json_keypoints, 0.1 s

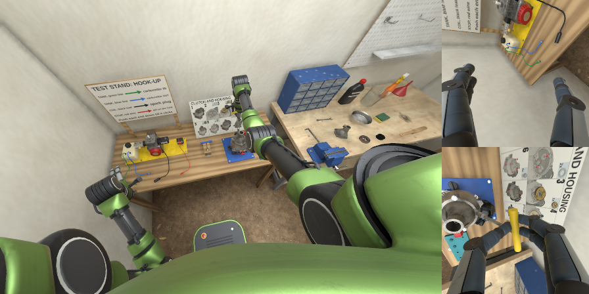R 767 -252 1138, 43 1 -90, 90 10 43, 7, tips 0 -13 145, 12 11 146, -12 11 146. L 425 385 1148, 69 33 -65, -58 -28 -76, 126, tips 0 75 145, 12 -74 147, -12 -74 147. Base. Head -12 58. Camera 103 -14 1833, 51 -11 -85, -21 -98 0
{"right": {"points": [715.5, -252.7, 1246.3, 754.4, -253.3, 1131.9, 779.0, -250.5, 1143.5], "thumb": [0.0, -13.1, 144.6], "index": [11.5, 11.1, 146.2], "middle": [-11.5, 11.5, 145.7]}, "left": {"points": [342.6, 345.2, 1225.4, 382.6, 364.4, 1092.1, 467.8, 405.1, 1203.6], "thumb": [0.0, 75.2, 145.4], "index": [11.5, -74.1, 146.5], "middle": [-11.5, -74.1, 146.5]}, "base": [0.0, 0.0, 0.000], "head": [-0.208, 1.014]}

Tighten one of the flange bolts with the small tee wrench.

{"right": {"points": [678.3, -260.7, 1244.4, 734.6, -256.9, 1138.0, 751.3, -254.7, 1148.8], "thumb": [0.0, 10.5, 132.4], "index": [11.5, -10.4, 135.4], "middle": [-11.5, -10.9, 134.2]}, "left": {"points": [342.4, 345.6, 1225.3, 382.5, 364.7, 1092.0, 467.6, 405.5, 1203.5]}, "base": [0.1, 0.1, 0.000]}
